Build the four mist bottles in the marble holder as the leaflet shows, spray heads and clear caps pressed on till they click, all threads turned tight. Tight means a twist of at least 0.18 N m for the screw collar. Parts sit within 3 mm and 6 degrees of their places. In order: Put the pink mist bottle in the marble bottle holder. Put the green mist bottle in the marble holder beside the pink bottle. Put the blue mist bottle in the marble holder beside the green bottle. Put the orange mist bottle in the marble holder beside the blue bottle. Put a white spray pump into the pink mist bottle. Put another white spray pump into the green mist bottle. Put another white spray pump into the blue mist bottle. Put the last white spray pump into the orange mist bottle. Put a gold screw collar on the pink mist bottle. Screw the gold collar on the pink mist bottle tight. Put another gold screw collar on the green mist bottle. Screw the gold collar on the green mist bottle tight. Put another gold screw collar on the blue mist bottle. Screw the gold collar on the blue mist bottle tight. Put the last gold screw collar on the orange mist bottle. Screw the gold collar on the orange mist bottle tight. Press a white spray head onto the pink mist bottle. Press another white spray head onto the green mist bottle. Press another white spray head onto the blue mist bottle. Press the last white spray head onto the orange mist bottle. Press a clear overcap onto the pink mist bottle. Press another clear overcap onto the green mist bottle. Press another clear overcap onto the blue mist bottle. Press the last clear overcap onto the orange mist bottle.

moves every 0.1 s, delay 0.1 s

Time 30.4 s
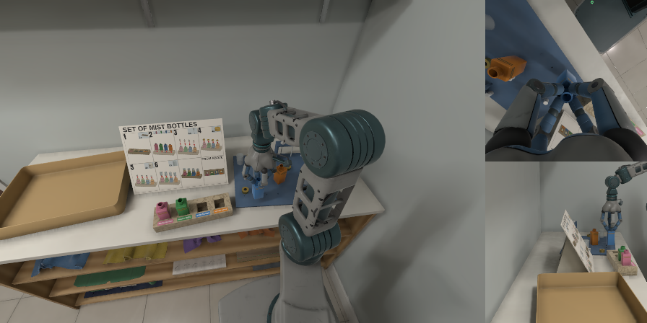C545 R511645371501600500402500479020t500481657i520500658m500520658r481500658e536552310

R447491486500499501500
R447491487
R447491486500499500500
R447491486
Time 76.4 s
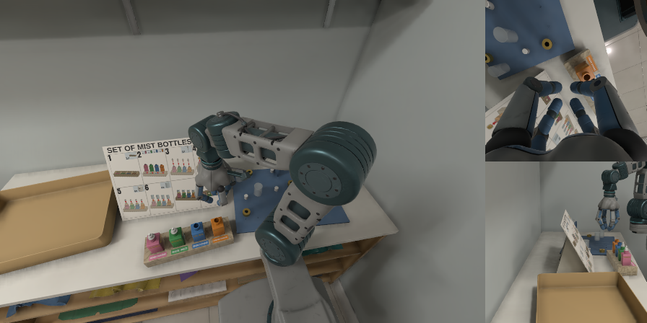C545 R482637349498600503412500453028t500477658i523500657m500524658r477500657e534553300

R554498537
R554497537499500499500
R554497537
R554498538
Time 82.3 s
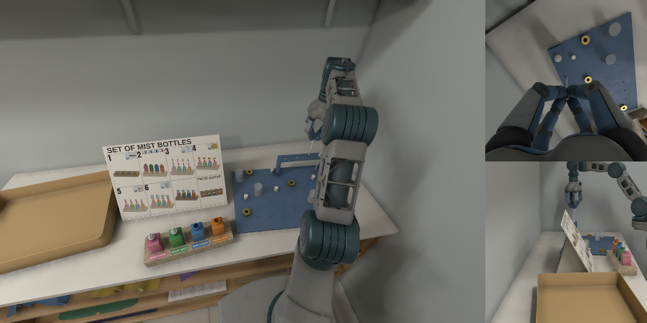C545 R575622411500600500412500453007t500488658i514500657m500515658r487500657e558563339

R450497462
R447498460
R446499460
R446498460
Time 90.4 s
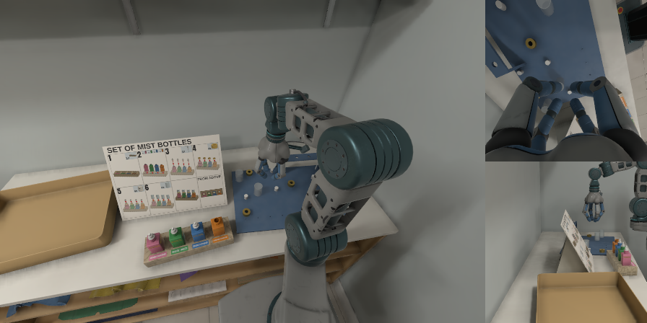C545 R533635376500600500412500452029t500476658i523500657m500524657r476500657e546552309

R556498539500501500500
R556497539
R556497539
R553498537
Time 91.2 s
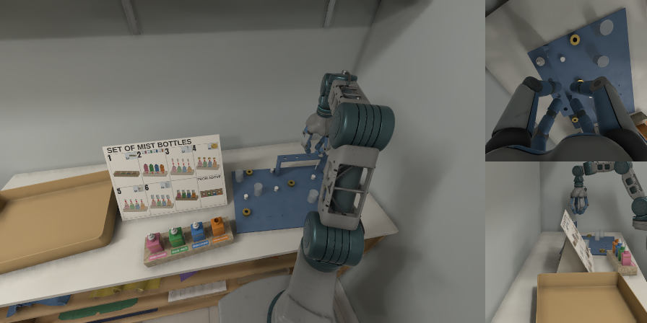C545 R579633406500600500412499453029t500476658i523500657m500524657r476500657e563564338

R530506523
R518509515
R507511508
R501509503
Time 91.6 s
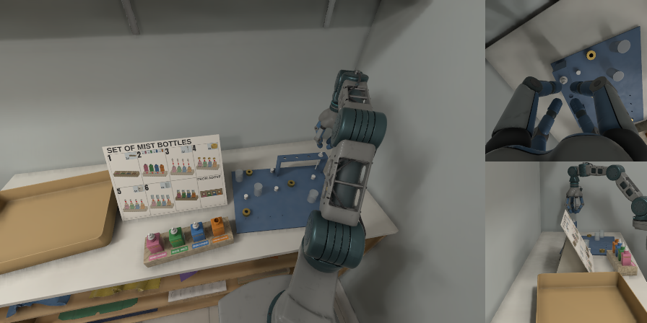C545 R591635413500600500412499453029t500476658i523500657m500524657r476500657e568571345

R500506501
R500503501500500500500
hold
R499500500
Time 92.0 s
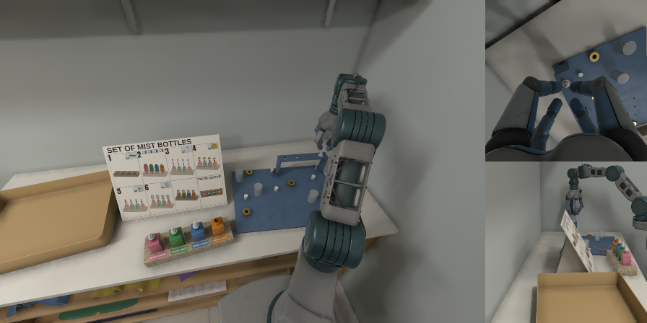C545 R591637414500600500412500453029t500476658i523500657m500524657r476500657e568571346

hold
hold
R500502500
R499509500
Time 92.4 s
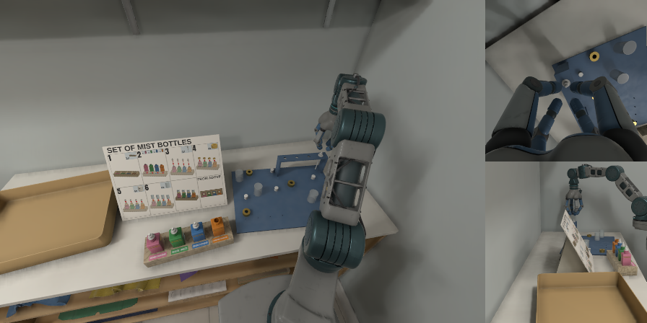C545 R591638414500600500412500453029t500476658i523500657m500524657r476500657e568571345

R499517500
R499521499
R500521499
R500518500
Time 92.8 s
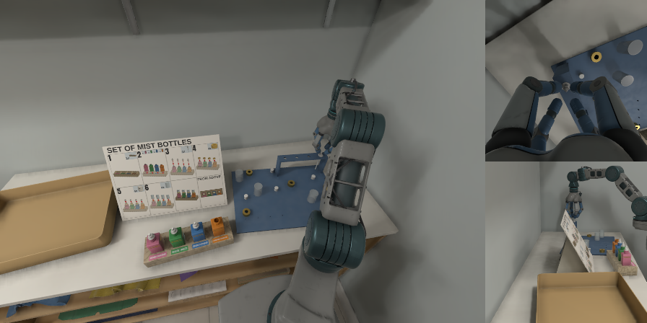C545 R591645414500600500412500453029t500476658i523500657m500524657r476500657e569571346

R499513500
R499507500
hold
hold
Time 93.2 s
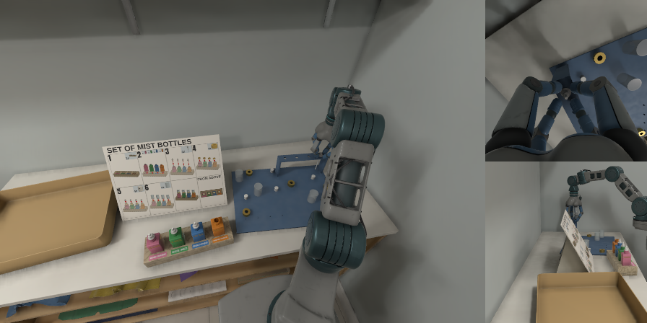C545 R591649414500600500412500453028t500476657i523500657m500524657r476500657e569572346

Rt500505500i496500500m500495500r505500500
hold
Rt500505500m500495500r501500500
Rt500505500i496500500m500495500
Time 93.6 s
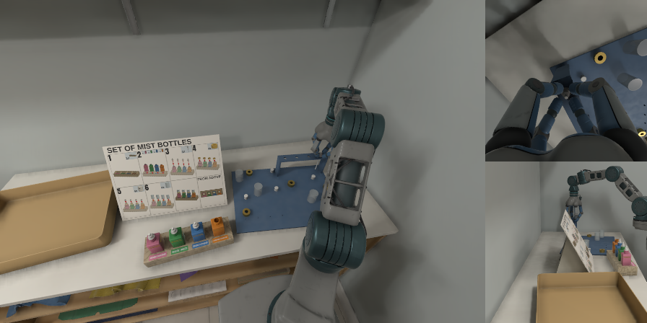C545 R590649414500600501412500453019t500481657i520500657m500519657r478500658e569572346

Rt500505500i496500500m500495500
Rt500505500i496500501m500495500
Rt500505500i496500501m500495500
Rt500500499i495500500m500499500
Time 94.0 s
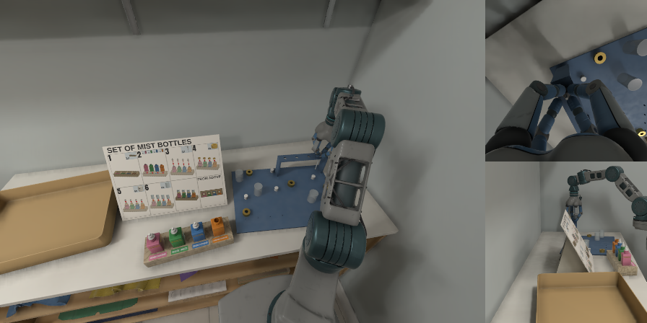C545 R591649414500600501412500453010t500486658i516500658m500515658r477500658e569572346

Rt500502499i497500499m500497499r503500499
Rt500506496i492500495m500491495r509500496
R500502500t500510495i488500492m500486492r514500493
Rt500511494i487500492m500484491r514500493
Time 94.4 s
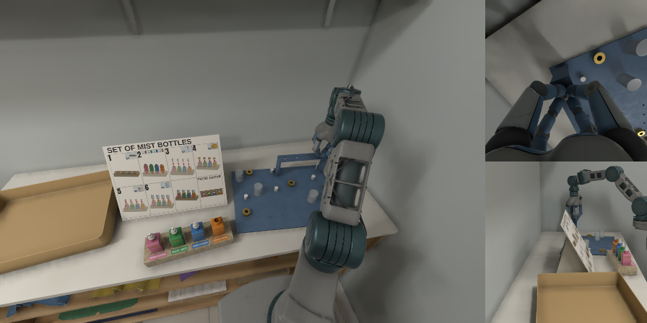C545 R591649414500600500412500453008t500487657i513500656m500514657r485500655e569572346

R500495500t500510495m500485492r508500496
R500484500i488500494
R500469500t500508496i491500495m500488493r504500498
R500458500t500507497i493500497m500490495r502500499
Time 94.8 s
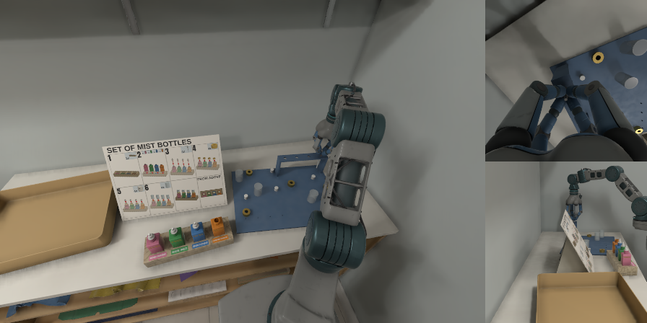C545 R591643414500600500412500453007t500487657i513500656m500513657r486500654e568571345

R500457500t500508497i492500496m500489494r503500499
R500464500t500509496i491500495m500487493r505500498
R499471500t500510495i489500494m500486492r507500497
R498474499i488500494m500485492
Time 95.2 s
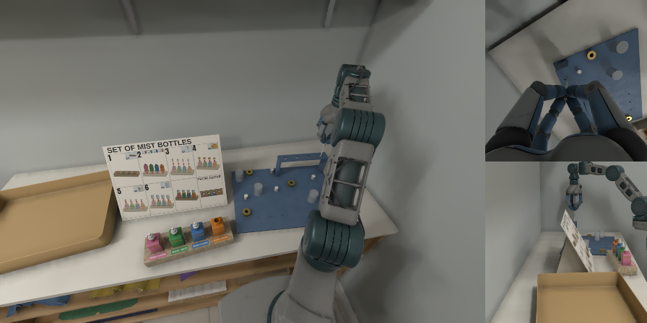C545 R590627414500600500412500453007t500487657i513500656m500514657r486500654e568571346

R488480491
R471490479
R456496468t500509496i491500496m500487494r505500498
R449497463t500508496i493500496m500489494r503500498
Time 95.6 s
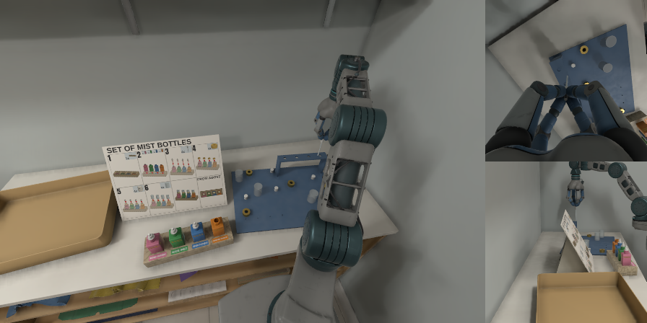C545 R582622408500600500412500453007t500487657i513500656m500514657r486500654e564566341

R448498461i491500495m500487493r505500497
R447498461t500510495i489500494m500485492r506500497
R446498461r507500497
R447498461
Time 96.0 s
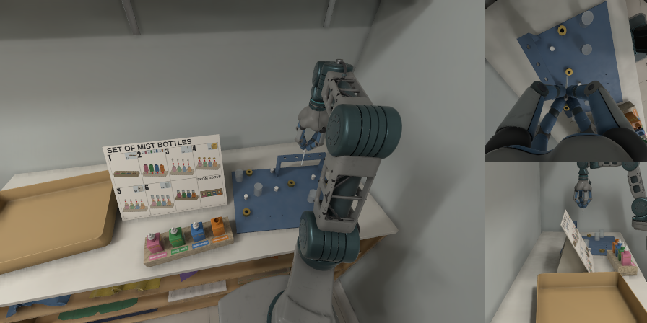C545 R557621390500600501412501453007t500487657i513500656m500514657r486500654e551554318

R447498461
R447498461
R446498462
R446498462
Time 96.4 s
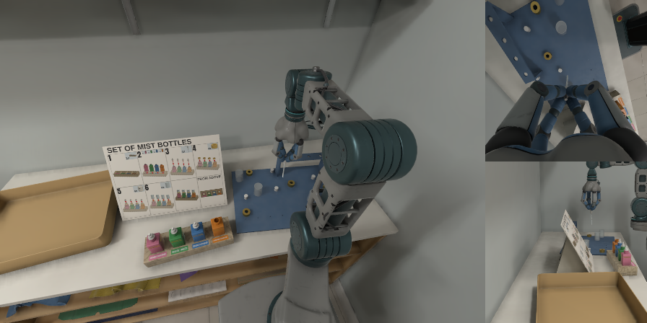C545 R534620374500600501412501453007t500487657i513500656m500514657r486500655e545552302

R446498462
R447498461
R447497461
R448497463
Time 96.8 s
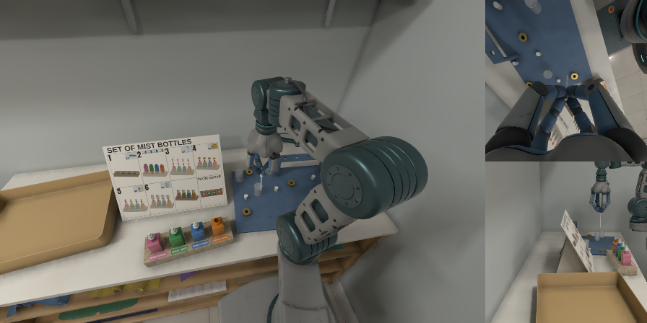C545 R512619357500600501412501453007t500487657i513500656m500514657r486500655e543554292

R450498465
R453499466
R456499468
R457498470
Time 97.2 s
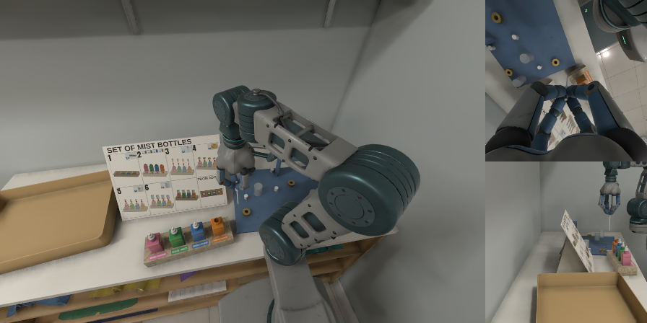C545 R491619343500600501412500453007t500487657i513500656m500514657r486500655e541555290

R463501474
R472506480
R483510487
R491510494
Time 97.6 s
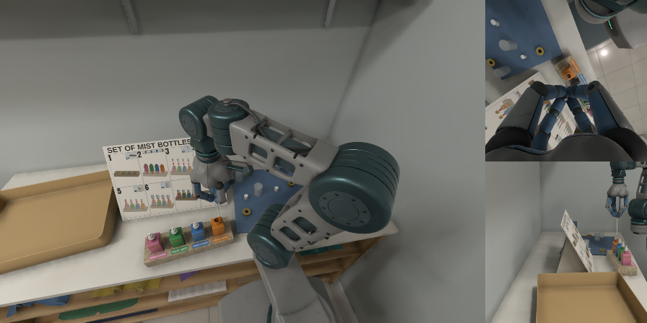C545 R480620335500600500412500453007t500487657i513500656m500514657r486500655e538555291

R497508498t500509495i492499496m500487493r505500497
R499506500t500507496i494499497m500489494r503500498
R500503501500500500500
hold
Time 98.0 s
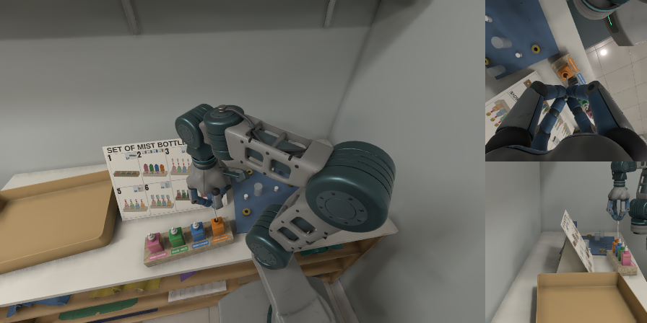C545 R478624334500600500412500453008t500487657i513500657m500514657r485500654e537555292

R500500500i494499497
hold
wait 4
R501504500502500501500
R501508500503500502500
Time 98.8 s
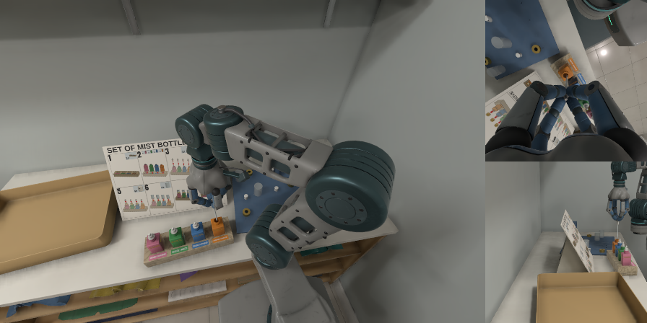C545 R478624334500600500412500453008t500487657i513500657m500514657r485500654e538556292

R501512500
R500517500501500501500
R500527500
R500535500t500508496i493499497m501488493r504499498
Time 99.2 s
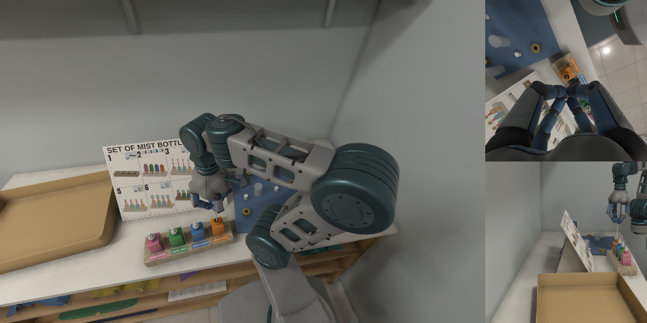C545 R478631334498600503412499453008t500487657i513500657m500514657r485500654e538556291

R500535500t500509496i492499496m501486493r505499498
R501531500t500510495i490499495m501485492r507499497
R501523500m501484491r507499496
R501515500i490499495m501484491r507499496
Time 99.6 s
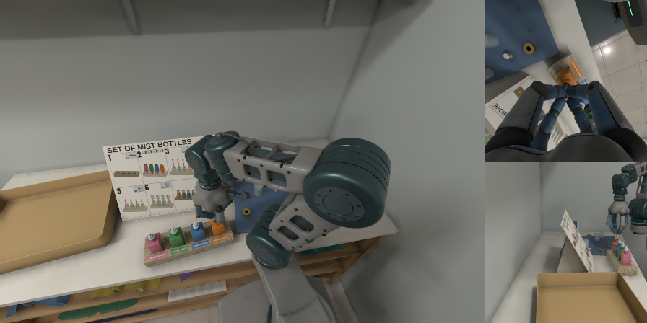C545 R478645334498600503412500453007t500487657i513500657m500514657r486500654e535554294

R500510500i490499495m501484491r507499496e499498506
R500509500t500507496i494499497m501489494r502499499e500498507
R500506500i495499497m501489494r502499499
Ri494499497m501488494r503499499
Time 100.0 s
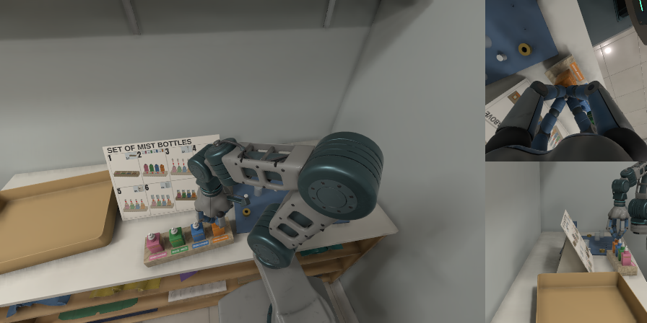C545 R478649334498600503412500453008t500487657i513500657m500514657r486500654e534554296

Rt500508496i494499497m501488494r504499498
Rt500508497i494499498m501489495r503499499
Rt500506498i496499498m501491496r502499499
Rt500502499i499500499m500497498r501500499
Rt500499500i501500500m500501500r499500500
Rt500497499i503500499m500503499r497500500
Rt500495500i505500500m500505500r495500501
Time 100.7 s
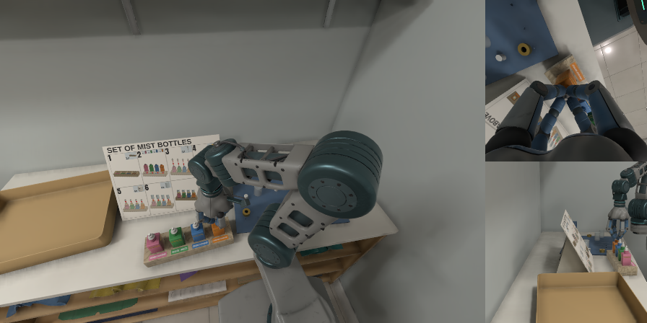C545 R478649334498600503412499453011t500485657i514500657m500515657r484500654e534554296

Rt500481500i518500500m500519500r480500502
Rt500484500i516500501m500516500r484500502
Rm500511500r491500502
Rt500497500r498500501
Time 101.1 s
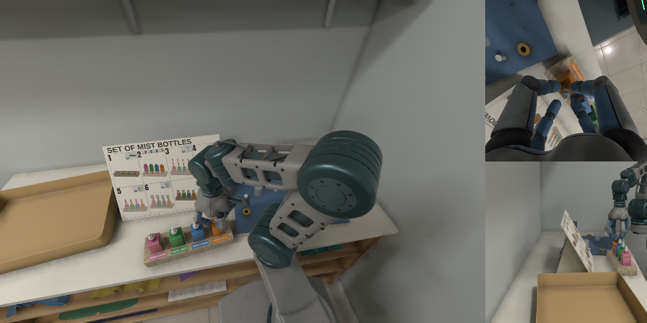C545 R478650334498600503412499453042t500469657i530500657m500530657r469500656e534554296

hold
R500498500
R500490500r499500500
R502481502500499500500
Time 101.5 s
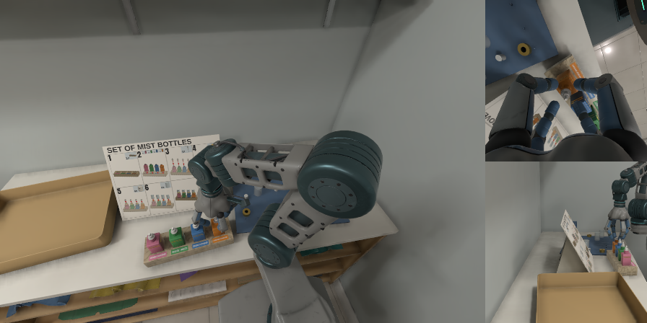C545 R478649334498600503412499453046t500467657i532500657m500532657r468500657e534554296

R510478508500497499500
R519482516499495499500
R527497523499494499500
R533513528499494499500
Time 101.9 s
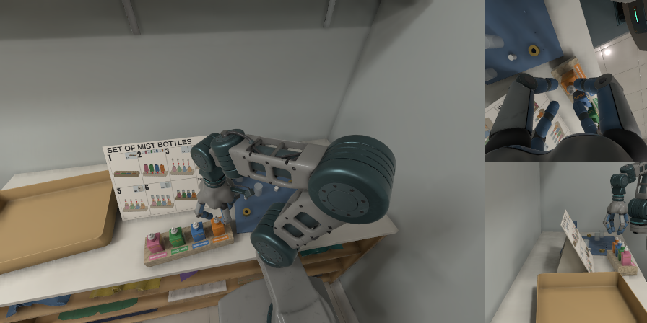C545 R484641339498600503414500449046t500467657i532500657m500532657r467500657e539554294

R534523529499494499500
R532527527499495499500
R529528524499495499500
R526528521500496499500
